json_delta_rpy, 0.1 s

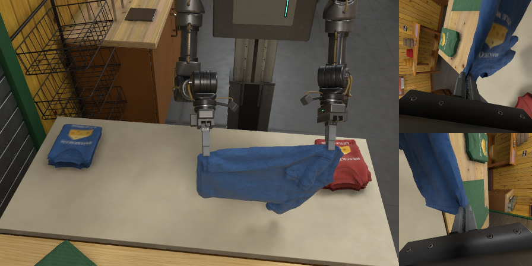R 644 -160 358, 74 9 -67, 66 10 75, 3. L 590 205 360, 74 2 -68, -67 -10 -73, 5. Base. Camera 1446 -100 1205, -72 -7 -69, -9 100 0

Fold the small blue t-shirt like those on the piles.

{"right": {"grip": 0.00}, "left": {"grip": 0.06}}
